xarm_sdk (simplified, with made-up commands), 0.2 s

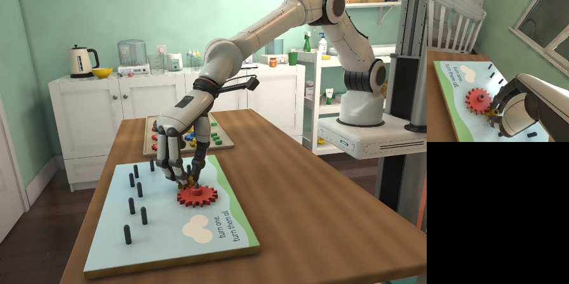R 768 411 48, 4 6 -100, 86 51 6, 13, tips 21 46 176, 34 81 177, 9 81 178, -14 61 79, -31 60 72. Base. Camera 813 1089 348, -15 -94 -31, -98 18 -5
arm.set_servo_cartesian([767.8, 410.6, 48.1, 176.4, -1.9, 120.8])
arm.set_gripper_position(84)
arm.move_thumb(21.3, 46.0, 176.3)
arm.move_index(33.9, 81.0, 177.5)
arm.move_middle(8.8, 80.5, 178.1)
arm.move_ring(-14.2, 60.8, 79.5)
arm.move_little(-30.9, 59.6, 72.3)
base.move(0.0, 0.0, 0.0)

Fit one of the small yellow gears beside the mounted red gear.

arm.set_servo_cartesian([767.6, 410.7, 48.0, 176.5, -1.9, 120.8])
arm.set_gripper_position(90)
arm.move_thumb(21.2, 45.1, 176.3)
arm.move_index(33.9, 82.0, 177.5)
arm.move_middle(8.8, 81.5, 178.1)
arm.move_ring(-14.9, 60.6, 79.5)
arm.move_little(-30.3, 59.5, 72.4)
